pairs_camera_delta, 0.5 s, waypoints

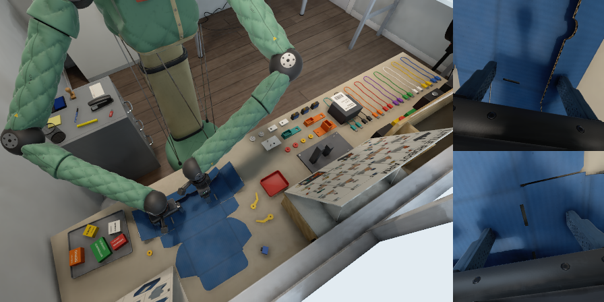R -253 293 1019, 5 49 87, -86 46 -21, 104. L -102 187 1032, 10 58 81, -47 -69 55, 89. Base. Camera 1033, -4 -49 -87

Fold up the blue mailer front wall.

R: position x=+0 y=+6 z=+12 rotation rx=+0.2 ry=-0.3 rz=-0.2 grip=+1 | L: position x=+7 y=+20 z=+18 rotation rx=-1.2 ry=+0.5 rz=-0.8 grip=-2 | base forward=+0 left=+0 turn_left=+0.0
